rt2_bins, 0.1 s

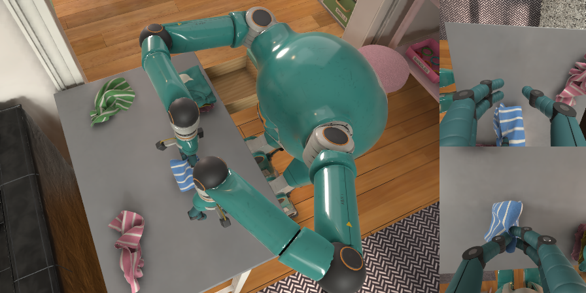R 429 60 833, 0 -1 -100, 7 -100 1, 0, tips 0 -9 145, 12 3 146, -12 7 147. L 423 253 871, -1 1 -100, 100 8 -1, 30, tips 0 24 145, 12 -22 147, -12 -22 147. Base. Camera 516 537 1740, -18 -46 -87, -94 33 2

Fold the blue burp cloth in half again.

0 128 128 133 128 128 128 255 128 128 128 128 128 128 128 128 128 128 128 128 128 128 128 194 128 128 128 128 128 128 128 128 128 128 128 128
